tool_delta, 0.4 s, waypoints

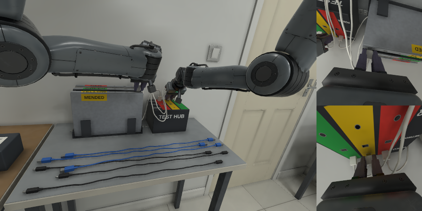R 86 247 819, -21 71 67, -96 -1 -29, 19. L -70 166 664, -20 71 67, -96 1 -30, 19. Base. Camera 405, 3 35 94, 100 -10 0

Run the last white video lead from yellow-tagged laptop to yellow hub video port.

R516500510500500500481 L517500510500501500481
